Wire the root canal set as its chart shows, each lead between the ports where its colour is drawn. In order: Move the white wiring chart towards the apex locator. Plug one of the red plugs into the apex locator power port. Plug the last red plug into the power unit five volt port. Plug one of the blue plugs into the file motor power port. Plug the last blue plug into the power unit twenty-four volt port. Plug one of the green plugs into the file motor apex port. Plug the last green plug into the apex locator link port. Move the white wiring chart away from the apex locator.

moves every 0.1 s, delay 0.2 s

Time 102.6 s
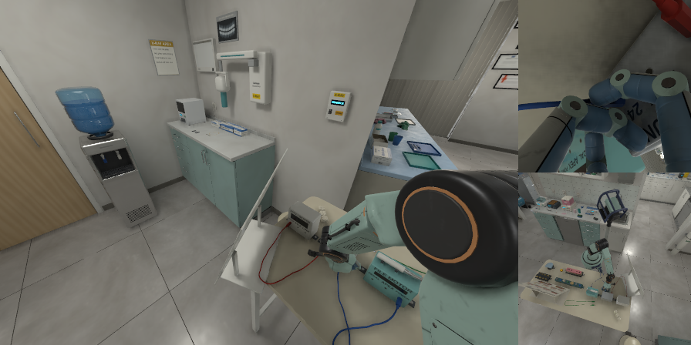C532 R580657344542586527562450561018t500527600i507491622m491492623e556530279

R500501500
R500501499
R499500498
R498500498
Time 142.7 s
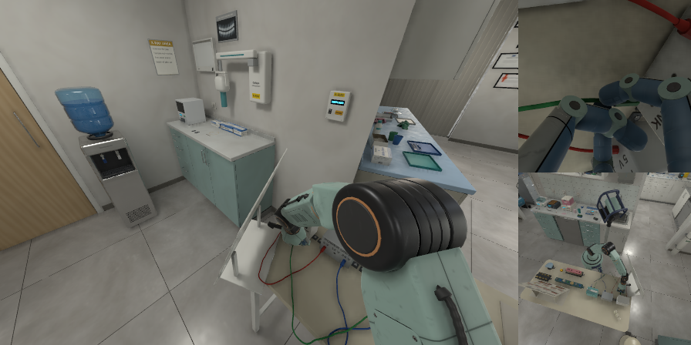C532 R540657368524593528577465553013t500527599i507500627m491502629e543540288

R505500503
R504500503500502500500
R504499503
R504499504
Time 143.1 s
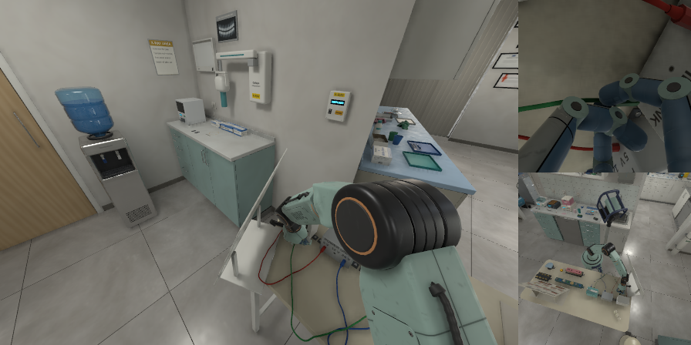C532 R542657369526593526580465548013t500527600i507500628m491502629e543541289

R504500504501500498500
R503501504503500495500
R503500504504501494500
R504500504503501495500
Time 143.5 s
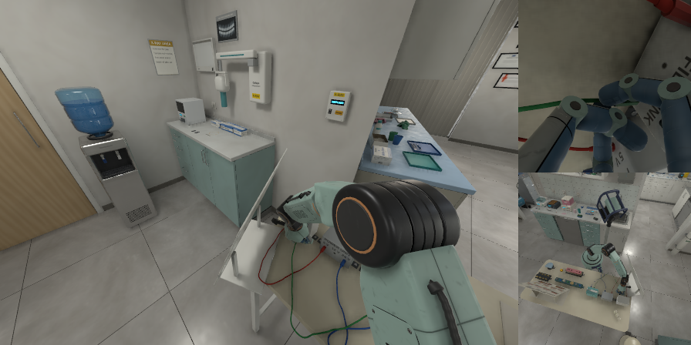C532 R544656371527593526581464547013t500527599i507499627m491502629e543541290

R505500505503500496500
R506500505502500496500
R506500505502500496500
R506500506502500497500
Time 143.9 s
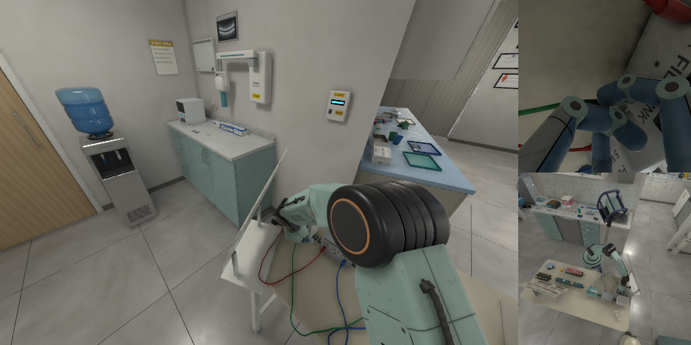C532 R546656372534589530578456544013t500527600i506498626m490500628e542542291

R506501506502500498500t500500499i491504496
R507501507i492505497
R507500508501500499500t500501500i492507498m512503496
R508500508t500500501
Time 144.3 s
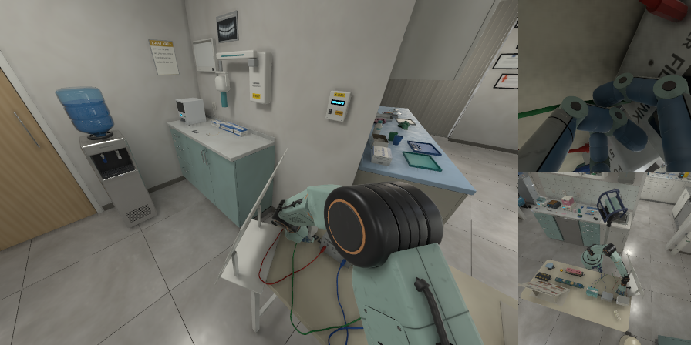C532 R547656373538587532576451543014t500527599i505495624m489498626e542543292

R507501507t500500502
R508501508t500500502i493505499m510503497
R509501509
R510501509
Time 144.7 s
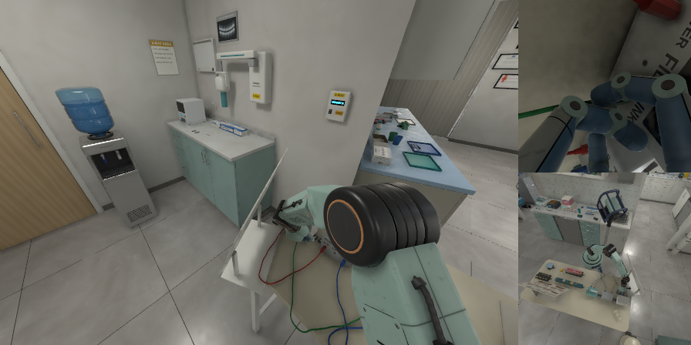C532 R548656375539586533576450542016t500528600i505493623m489496626e542544293

hold
hold
R505501505
R504501503
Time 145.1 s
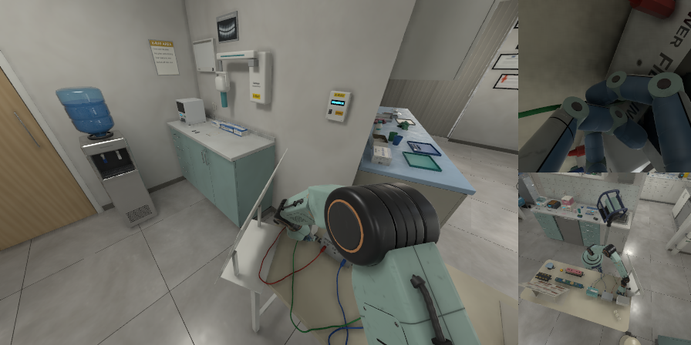C532 R550656376539586533576450542020t500528601i505489622m488493624e543544293

R502501502
R501501501
R500501500
R499501499
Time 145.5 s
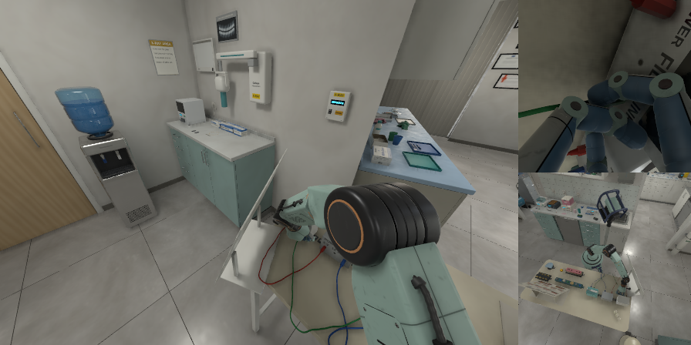C532 R549656375539586533576450542018t500528601i505491623m489495625e542544292

R499501498
R498501498
R497501497
hold
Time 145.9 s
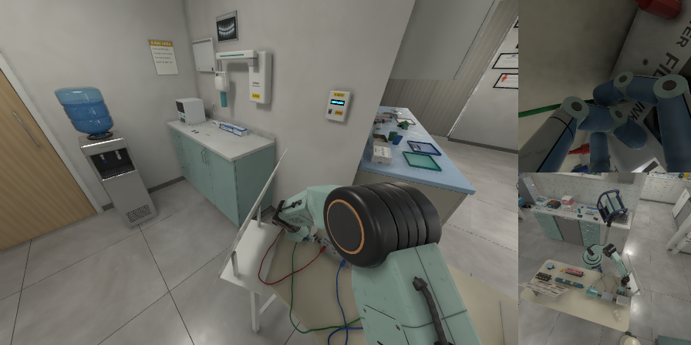C532 R548656374539586533576450542015t500528601i506495626m490499628e541543292

hold
Rt500500498i492502497
Rt500500499i493503498
Rt500490513i504508506m499504504
R501498500t500463529i516516506m487511504
R502496501t500445529i525520505m479517503
